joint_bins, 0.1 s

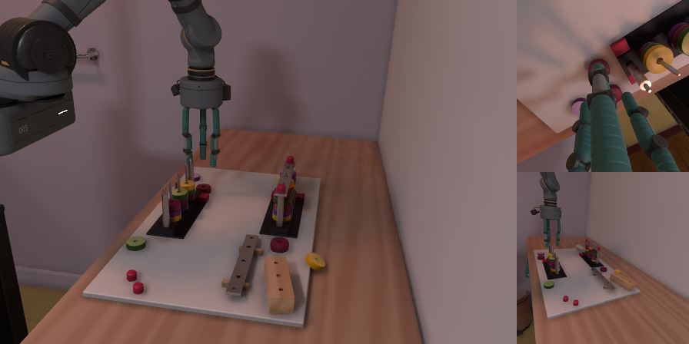R joints 12 -68 41 108 -9 36 35, 415 270 103, -1 -1 -100, 20 -98 1, 50. Torso joints 890. Base. Camera 722 -754 504, -15 91 -38, 98 17 3

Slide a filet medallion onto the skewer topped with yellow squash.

128 128 133 128 130 122 130 100 128 128 128 128
